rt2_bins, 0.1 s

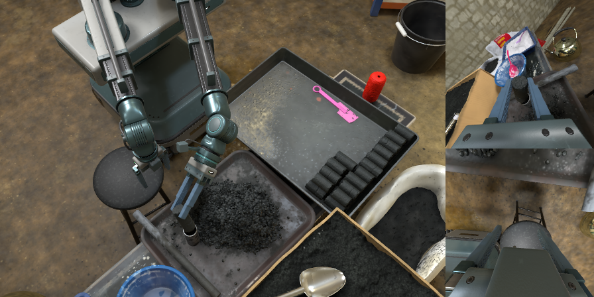R 523 -364 481, 0 0 -100, 0 -100 0, 80. L 718 -408 617, 23 -87 -43, -87 1 -49, 33. Camera 1102 -563 1590, -39 32 -86, 68 73 -4

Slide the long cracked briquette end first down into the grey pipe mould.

0 128 128 128 128 128 128 0 128 128 126 128 130 129 159
